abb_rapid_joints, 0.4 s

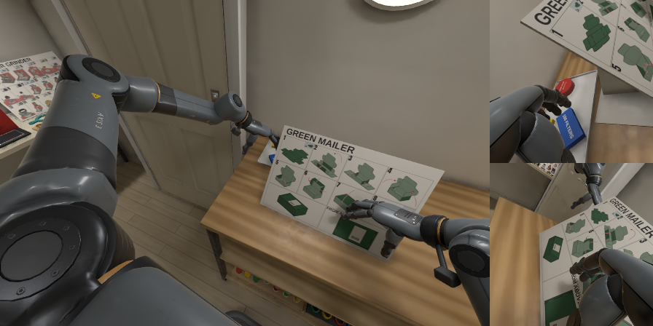R joints 6 40 -12 133 62 -76 -16, 469 -137 926, 6 13 -99, 50 85 14, 96, tips 17 -13 122, 29 106 123, 6 107 125, -18 108 121. L joints 91 72 -121 80 -17 32 108, 638 250 926, 2 -3 -100, -64 77 -3, 96, tips 17 19 118, 30 -112 120, 6 -113 121, -19 -113 117. Torso joints 645. Base. Head 29 45. Camera 122 39 1403, 62 34 -70, 48 -88 0
T_ROB_R: MoveAbsJ [5.9,40.1,-11.8,132.5,62.3,-76.5,-16.3], vmax, fine, tool0;
T_ROB_R: g_MoveTo 96.0;
T_ROB_R: Set_thumb [16.8,-13.0,121.8];
T_ROB_R: Set_index [29.1,106.0,123.5];
T_ROB_R: Set_middle [5.6,107.0,124.5];
T_ROB_R: Set_ring [-18.0,107.6,121.3];
T_ROB_L: MoveAbsJ [91.0,71.9,-120.6,79.9,-17.4,31.5,107.5], vmax, fine, tool0;
T_ROB_L: g_MoveTo 96.0;
T_ROB_L: Set_thumb [16.7,18.9,118.3];
T_ROB_L: Set_index [29.7,-112.0,120.0];
T_ROB_L: Set_middle [5.6,-113.1,121.5];
T_ROB_L: Set_ring [-18.6,-113.0,117.4];
Set_torso [644.9];
Set_base [0.0,0.0,0.0];
Set_head [28.7,44.8];

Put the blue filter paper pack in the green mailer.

T_ROB_R: MoveAbsJ [5.9,40.1,-11.8,132.7,62.2,-76.5,-16.2], vmax, fine, tool0;
T_ROB_R: Set_thumb [16.7,-13.0,121.6];
T_ROB_R: Set_index [29.4,105.7,123.5];
T_ROB_R: Set_middle [5.6,107.4,124.4];
T_ROB_R: Set_ring [-18.4,107.5,121.4];
T_ROB_L: MoveAbsJ [87.1,52.0,-119.1,55.2,-11.2,36.3,109.5], vmax, fine, tool0;
T_ROB_L: Set_thumb [16.7,19.5,118.2];
T_ROB_L: Set_index [29.9,-112.7,119.8];
T_ROB_L: Set_middle [5.6,-113.8,120.9];
T_ROB_L: Set_ring [-18.7,-113.8,117.9];
Set_base [0.1,0.0,0.0];
